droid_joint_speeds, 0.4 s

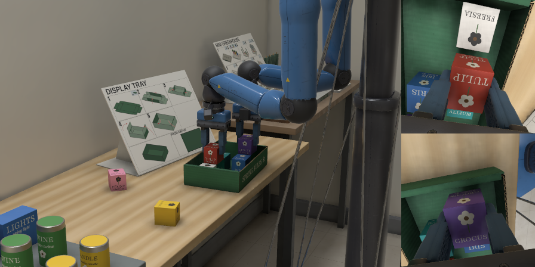R joints -44 -12 114 0 -102 -47, 280 -19 91, 0 0 -100, -100 -2 0, 45. L joints -22 -11 113 0 -102 -67, 346 108 90, 0 0 -100, 100 2 0, 45. Torso joints 782. Base. Camera -356 1760 653, 40 -88 -27, -91 -41 0

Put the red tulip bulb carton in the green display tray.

[0.00, 0.00, -0.34, 0.00, 0.32, -0.02, 0.61, 0.00, -0.01, -0.32, 0.00, 0.33, 0.00, 0.61, 0.000, 0.000, 0.000, 0.000]
